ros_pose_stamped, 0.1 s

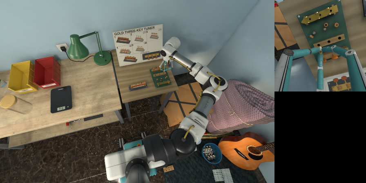R 610 -406 81, 0 0 -100, 76 65 0, 6, tips 0 -9 199, 9 5 199, -7 4 199. Base. Camera 42 -26 1050, 40 -10 -91, -24 -97 0
pose: {position: {x: 0.6096, y: -0.4063, z: 0.0806}, orientation: {x: 0.421, y: 0.907, z: 0.001, w: 0.001}}
gripper: {position: 0.0057}
thumb: {thumb_x: 0.0000, thumb_y: -0.0088, thumb_z: 0.1989}
index: {index_x: 0.0091, index_y: 0.0054, index_z: 0.1994}
middle: {middle_x: -0.0072, middle_y: 0.0042, middle_z: 0.1994}
base: {forward: 0.0000, left: 0.0000, turn_left: 0.000}

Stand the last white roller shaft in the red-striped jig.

pose: {position: {x: 0.5965, y: -0.3628, z: 0.1008}, orientation: {x: 0.421, y: 0.907, z: 0.000, w: 0.000}}
gripper: {position: 0.0000}
thumb: {thumb_x: 0.0000, thumb_y: -0.0039, thumb_z: 0.1972}
index: {index_x: 0.0027, index_y: 0.0011, index_z: 0.1970}
middle: {middle_x: 0.0000, middle_y: -0.0001, middle_z: 0.1964}
base: {forward: 0.0000, left: 0.0001, turn_left: 0.000}
